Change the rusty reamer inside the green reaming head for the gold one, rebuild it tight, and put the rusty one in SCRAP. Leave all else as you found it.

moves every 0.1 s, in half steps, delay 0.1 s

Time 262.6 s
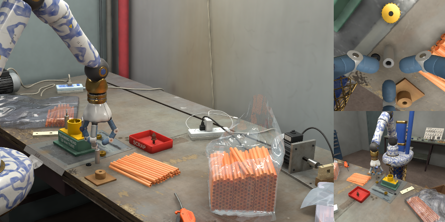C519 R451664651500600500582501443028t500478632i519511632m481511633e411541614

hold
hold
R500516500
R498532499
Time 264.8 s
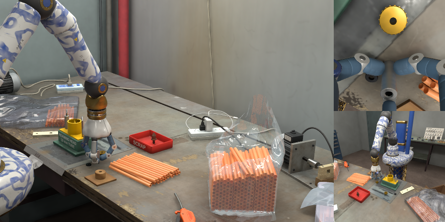C519 R451677651500600500583500444012t500485633i513507633m489507634e416548619

Rt500505495i491495492m509495491
R500496500i492496494m508495493
R500492500t500505497
R500486500
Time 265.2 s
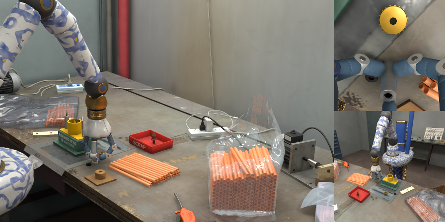C519 R451676651500600500583500444010t500486631i512506632m489506632e416548619

R500482500
R502484501
hold
R500498500
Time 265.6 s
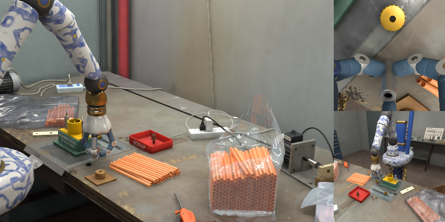C519 R451673651500600501583500444010t500486631i512506632m489506632e415546618

hold
hold
hold
R499476502500498500500
R495450507500494500500
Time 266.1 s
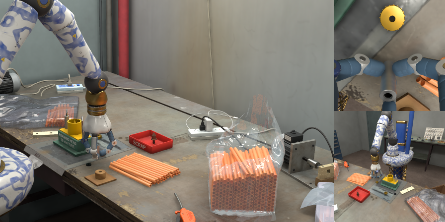C519 R451673651500600500583500444010t500486631i512506632m489506632e415546618

R488426517500482500500
R480412531500470500500
R473408543500456500500
R467412551497446501500
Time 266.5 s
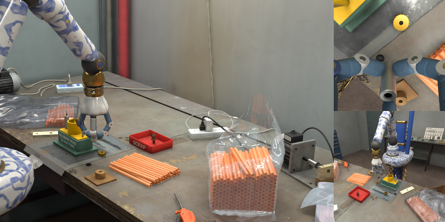C519 R448657655500600501591500458010t500486631i512506632m489506632e409540613

R461420559497438501500
R459426563500436500500
R462440557502440501500
R468456547499450502500
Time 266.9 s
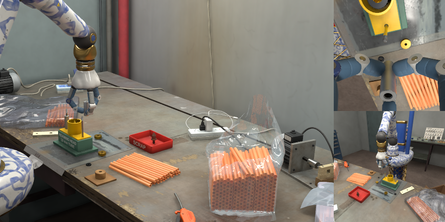C519 R440640668501600500600499501010t500486631i512506632m489506632e403536609

R481486529499470502500
R493510510
R500512500
hold
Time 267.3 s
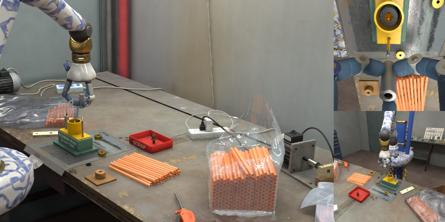C519 R436638672500600500598500519010t500486631i512506632m489506632e402536611

hold
hold
Rm507495495
R500500500
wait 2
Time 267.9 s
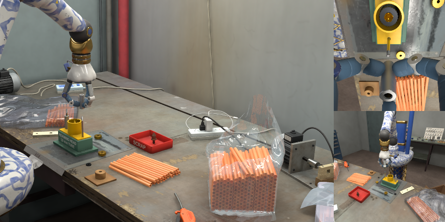C519 R436638672500600500598500519010t500485631i512506632m489506632e402536611

R500502500
R501504498500502500500
R499506497
R498510499500502500500
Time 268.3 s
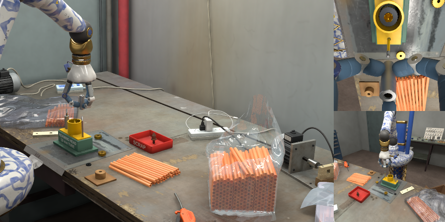C519 R436639672500600500598500518010t500485631i512506632m489506632e402536611

R500512500
R500512500
R500510500
R500510500
